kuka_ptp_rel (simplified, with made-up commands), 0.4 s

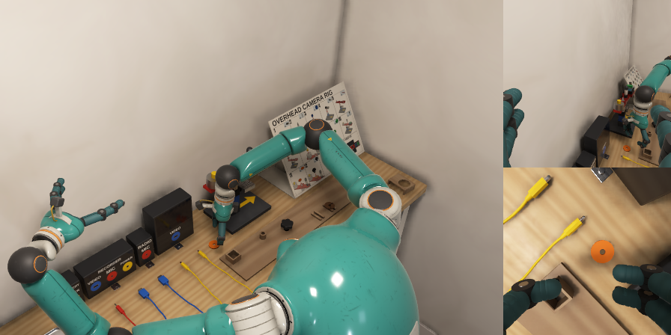R joints 101 45 -89 101 -88 69 -65, 461 -44 76, 9 10 -99, 78 -62 1, 46, tips 0 -32 129, 12 31 130, -12 31 130. L joints 56 49 39 93 103 -97 62, 467 343 468, 50 -87 -7, -87 -49 -11, 126, tips 0 75 145, 12 -74 147, -12 -74 147. Torso joints 476. Base. Camera -445 738 1297, 55 -56 -62, -70 -71 2

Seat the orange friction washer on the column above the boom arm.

R: PTP_REL {A1 -0.78, A2 -5.78, A3 -1.12, A4 -11.02, A5 3.31, A6 4.38, A7 -9.10}
R: GRIP(45.7)
